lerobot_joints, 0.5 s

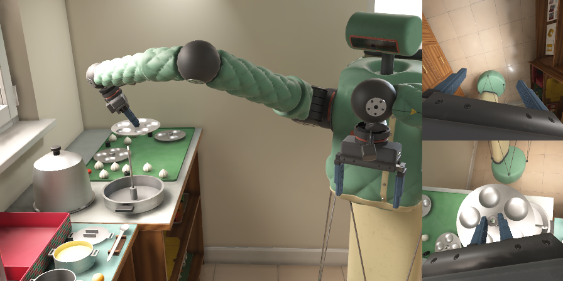R joints 118 10 96 99 -142 -91 -58, 378 -786 252, -36 34 -87, 69 72 -1, 23. L joints 112 42 -91 110 110 -97 69, 686 132 323, 0 0 -100, 0 -100 0, 110. Torso joints 529. Base. Camera 1647 388 830, -77 -52 -36, -54 84 -5
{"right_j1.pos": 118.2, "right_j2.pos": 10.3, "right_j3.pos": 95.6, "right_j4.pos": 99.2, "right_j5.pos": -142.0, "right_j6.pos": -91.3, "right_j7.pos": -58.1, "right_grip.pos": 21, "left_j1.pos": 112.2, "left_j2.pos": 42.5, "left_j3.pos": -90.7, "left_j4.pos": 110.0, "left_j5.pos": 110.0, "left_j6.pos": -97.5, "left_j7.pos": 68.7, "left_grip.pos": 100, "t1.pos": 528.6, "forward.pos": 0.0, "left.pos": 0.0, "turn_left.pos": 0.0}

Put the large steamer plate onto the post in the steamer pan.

{"right_j1.pos": 117.1, "right_j2.pos": 6.3, "right_j3.pos": 97.8, "right_j4.pos": 98.0, "right_j5.pos": -139.8, "right_j6.pos": -94.5, "right_j7.pos": -53.7, "right_grip.pos": 0, "left_j1.pos": 112.2, "left_j2.pos": 42.5, "left_j3.pos": -90.7, "left_j4.pos": 110.0, "left_j5.pos": 110.0, "left_j6.pos": -97.5, "left_j7.pos": 68.7, "left_grip.pos": 100, "t1.pos": 528.1, "forward.pos": 0.0, "left.pos": 0.0, "turn_left.pos": 0.0}
